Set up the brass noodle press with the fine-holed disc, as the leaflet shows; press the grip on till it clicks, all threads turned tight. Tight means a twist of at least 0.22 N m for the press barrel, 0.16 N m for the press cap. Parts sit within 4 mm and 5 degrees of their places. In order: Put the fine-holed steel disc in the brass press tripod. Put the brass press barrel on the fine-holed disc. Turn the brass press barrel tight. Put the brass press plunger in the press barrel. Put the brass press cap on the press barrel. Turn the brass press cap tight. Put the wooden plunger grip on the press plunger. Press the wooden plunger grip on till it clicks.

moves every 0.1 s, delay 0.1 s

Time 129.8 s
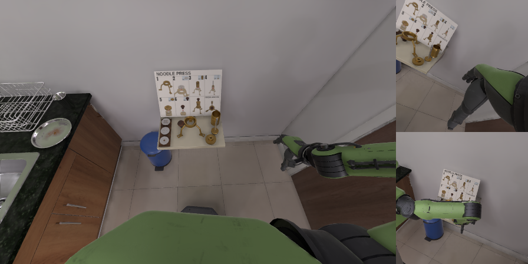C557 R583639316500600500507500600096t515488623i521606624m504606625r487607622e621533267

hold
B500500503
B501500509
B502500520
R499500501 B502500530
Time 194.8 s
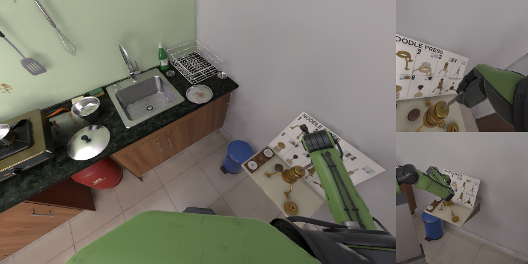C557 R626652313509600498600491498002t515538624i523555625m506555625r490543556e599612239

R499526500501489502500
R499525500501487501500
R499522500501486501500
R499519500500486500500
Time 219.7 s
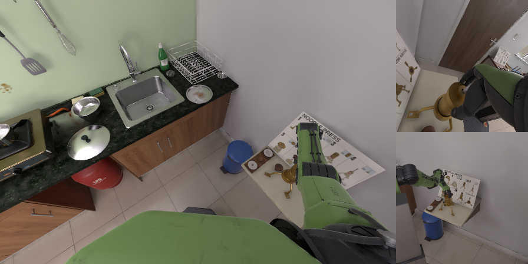C557 R626679313502600494519494402069t515506624i524590626m506590626r490543556e585609281

R501500497506468503500m500502500r500499505
R501499497506458505500i500500499r500499505
R501500498505451505500i500499500r500499506
R501500500504448503500r500499505
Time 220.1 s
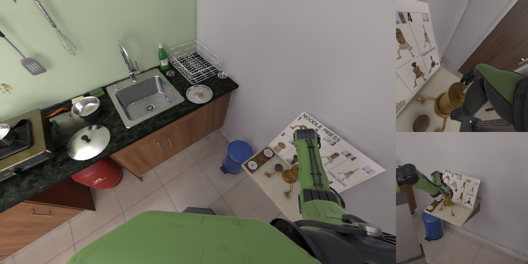C557 R627679313497600502569504428074t515502624i524591625m506592626r490541562e587618261

R500500502502448501500r500499504
R500500503501448499500
R499501502500448496500
R498500501500447493500
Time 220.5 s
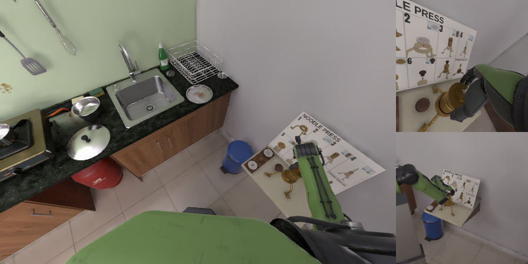C557 R627679313497600500600503495074t515502624i523591626m506592626r490540566e591619241

R497500501500449492500t500506500i500496500m500495500
R497501501501455491500
R498501500502463492500t500506500i500496499
R499501500502479495500t499504500i500496500m500495500
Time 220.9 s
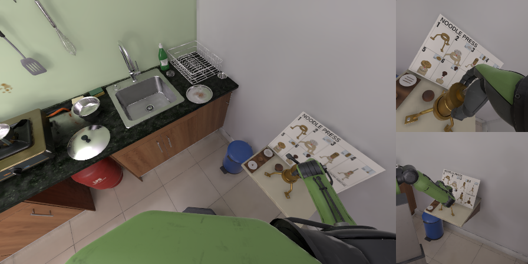C557 R626679313508600502581492557066t516507624i523587625m506587626r490540566e597613226

Ri500499500m500499499
R500501501500500500500t500521498i500491500m500491498r500500498
R500500501499506501500t502536494i499484499m500483496r500500497
R501500501499520505500t503539492i499482498m500481496
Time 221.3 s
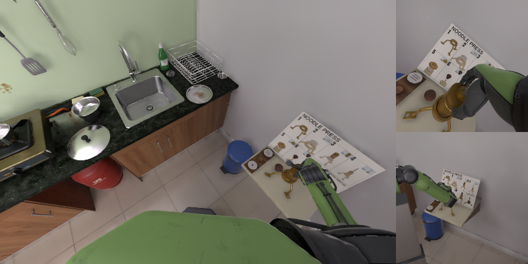C557 R626679313509600503579491560062t515509624i524585625m506586625r490540564e597612225

R503500501499534508500t503535493r500500497
R503500501500545509500t503530495i498486499m500485498r500500497
R502501500500550509500t502524497i498491500m500490499
R501502500500553508500t501519498i499495500m500494500r500501497
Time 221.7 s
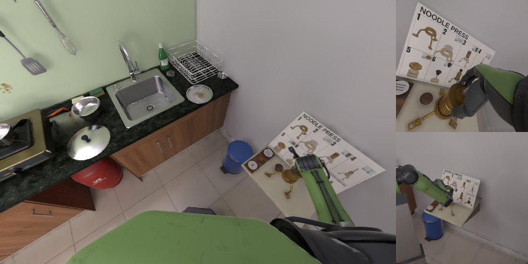C557 R627679313499600502600501506061t515508625i524584625m506584625r490540561e593618237

R500503500499553506500t501514499i499496500m500496500
R499503500499554503500t501511499i500497500m500497500r500501497
R498504500498554501500t501509499i499498500m500498500r500501498
R498504501496554498500t501511499i499497500m500497500
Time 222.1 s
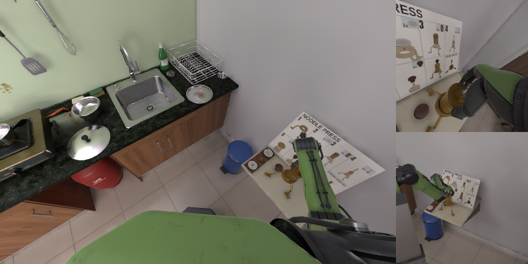C557 R627679313497600504576505435063t515507624i524585625m506585625r490541557e588619257

R498502502494550496500t501516499i499494500m500494500r500501499
R498502501493542496500t502519499i499492500m500492500
R499502501493535496500t502516499m500491499
R499502499495524497500t501506500i500496500m500496499
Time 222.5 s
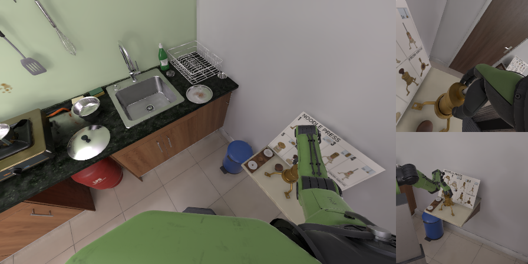C557 R627679314502600496523496403062t515510624i523587625m506587626r490542556e585610280

R499501498t500499500i500499500m500500499
Rt499497500i500501500m500501500
R499500498500499500500t499496500i500503500m500502500
R499500498502490501500t500496500i500504500m500504500
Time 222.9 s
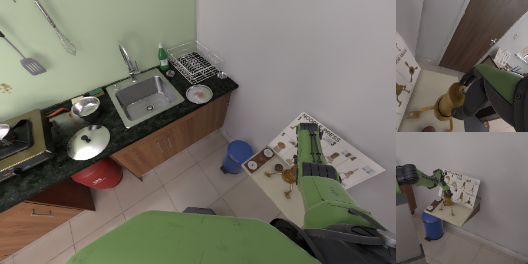C557 R626680313503600494515493401067t515506624i524588625m506588625r490542556e585608283

R500500499504477503500t500494500i500504500m500503500r500499503
R501499497506467504500t500496500i500502500r500498506
R502499497506457505500t500498500r500498507
R501500499505451505500r500499506
